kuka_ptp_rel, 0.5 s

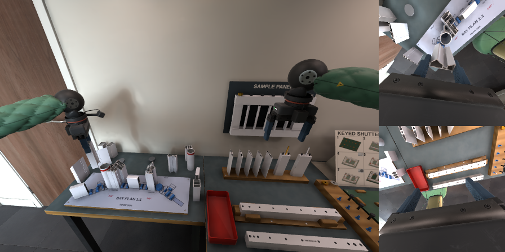R joints 111 64 -91 124 -72 99 -119, 596 -300 374, 0 0 -100, 0 -100 0, 110. L joints 93 80 -83 117 95 -98 -20, 623 493 271, 0 0 -100, -85 -53 0, 53. Torso joints 607. Base. Camera 151 8 635, 89 6 -46, 7 -100 0

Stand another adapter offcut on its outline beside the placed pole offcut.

L: PTP_REL {A1 -2.25, A2 0.14, A3 -0.77, A4 0.25, A5 -1.31, A6 2.08, A7 0.44}
L: GRIP(43.7)
